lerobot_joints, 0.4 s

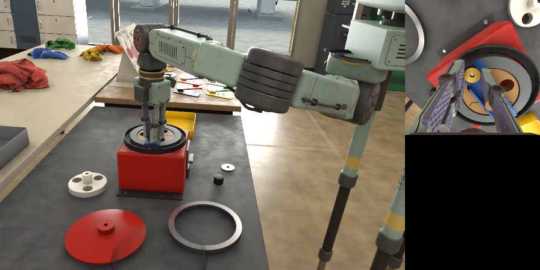R joints -51 105 86 104 -106 -90 -110, 713 -21 176, 0 0 -100, 83 -56 0, 23. Torso joints 615. Base. Camera 568 794 554, 1 -91 -42, -100 -4 6
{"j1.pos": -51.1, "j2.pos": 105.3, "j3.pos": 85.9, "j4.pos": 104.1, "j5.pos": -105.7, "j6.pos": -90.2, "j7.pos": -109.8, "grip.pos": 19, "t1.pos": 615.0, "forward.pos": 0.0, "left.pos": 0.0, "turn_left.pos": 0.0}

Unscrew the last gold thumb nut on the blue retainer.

{"j1.pos": -51.1, "j2.pos": 104.6, "j3.pos": 85.2, "j4.pos": 104.3, "j5.pos": -105.1, "j6.pos": -90.9, "j7.pos": -103.2, "grip.pos": 27, "t1.pos": 614.9, "forward.pos": -0.1, "left.pos": 0.0, "turn_left.pos": 0.0}
